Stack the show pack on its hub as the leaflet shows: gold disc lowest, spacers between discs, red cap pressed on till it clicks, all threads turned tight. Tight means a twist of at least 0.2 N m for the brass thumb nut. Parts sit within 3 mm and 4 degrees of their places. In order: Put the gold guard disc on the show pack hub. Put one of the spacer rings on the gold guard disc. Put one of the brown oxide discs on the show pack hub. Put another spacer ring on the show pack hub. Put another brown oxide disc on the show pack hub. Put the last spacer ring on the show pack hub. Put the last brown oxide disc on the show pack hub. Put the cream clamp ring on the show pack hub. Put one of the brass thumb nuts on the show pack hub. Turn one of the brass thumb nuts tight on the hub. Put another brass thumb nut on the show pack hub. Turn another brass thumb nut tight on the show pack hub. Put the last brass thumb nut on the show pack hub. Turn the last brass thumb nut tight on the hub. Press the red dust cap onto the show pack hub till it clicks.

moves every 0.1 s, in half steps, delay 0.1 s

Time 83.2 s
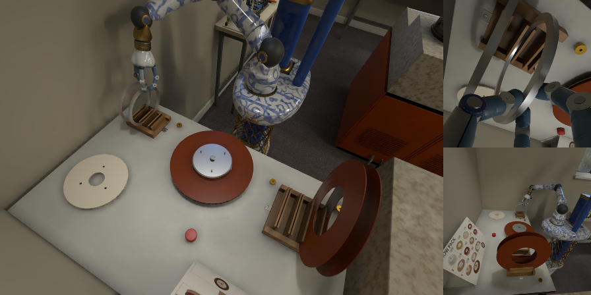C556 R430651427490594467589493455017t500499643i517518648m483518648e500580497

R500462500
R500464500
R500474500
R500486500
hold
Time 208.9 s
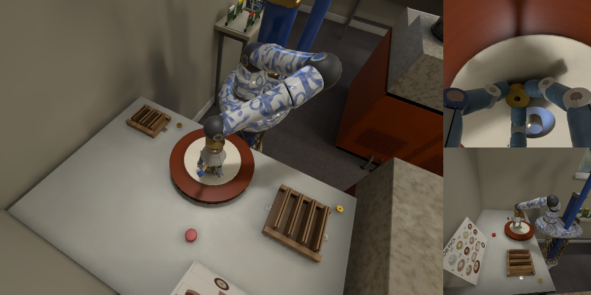C556 R506681347500600500447500585020t500482645i517508645m486510645e574581370

R500498500500522500500e506510498
R500498500500514500500i469491480
hold
Rm521476480
hold
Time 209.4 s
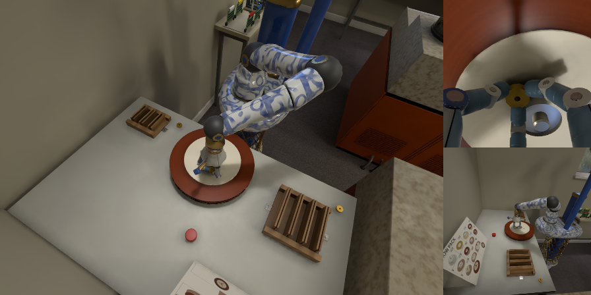C556 R505681347500600500458500591020t500482645i516508645m486510645e575583369

hold
R500498500500512500500
R500498500500520500500
R500498500500524500500
R500498500500524500500
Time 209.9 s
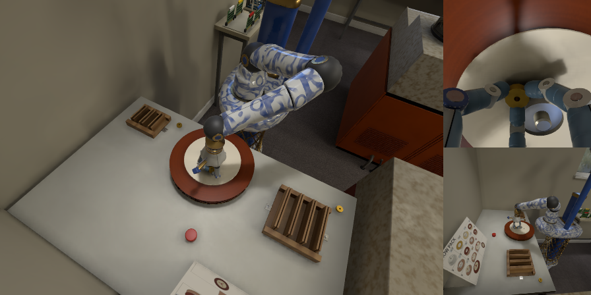C556 R505681347500600500466500594020t500482645i516509645m485509645e575583369

R500498500500524500500
R500498500500524500500
R500498500500524500500
R500498500500524500500e506510498
R500498500500516500500
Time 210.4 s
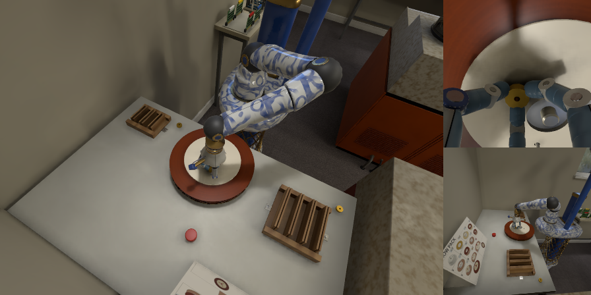C556 R505681347500600500486500599020t500482645i516509645m485509645e576585369

hold
hold
R500498500500512500500
R500498500500524500500
R500498500500528500500
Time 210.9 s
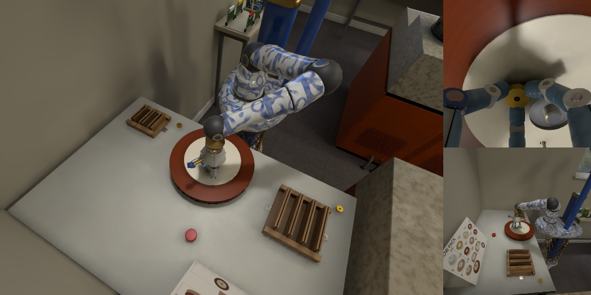C556 R505681347500600500496500600020t500482645i516508645m485509645e576585369

R500498500500526500500
R500498500500518500500
Rt501521488i470492481m522476481
hold
hold
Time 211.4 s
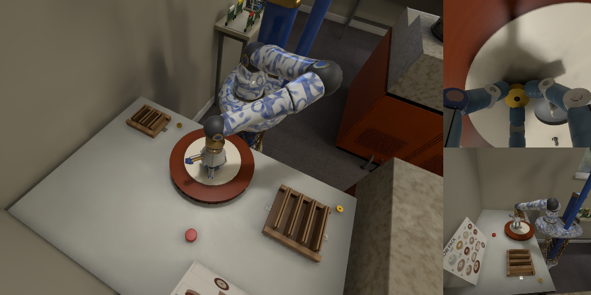C556 R505681347500600500511500599020t500482645i516509645m485509645e576586369

R500498500500512500500
R500498500500524500500
R500498500500530500500e506510498
R500498500500528500500
R500498500500518500500
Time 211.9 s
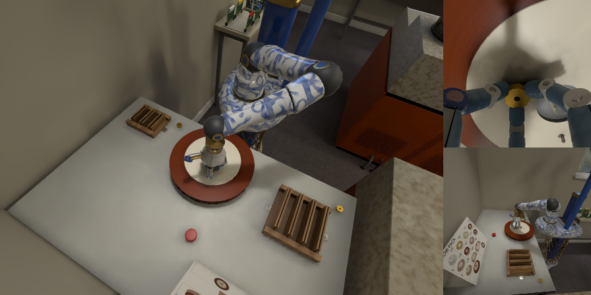C556 R505681347500600500526500597020t500482645i516509645m485509645e577587368

hold
hold
R500498500500512500500
R500498500500524500500
R500498500500528500500
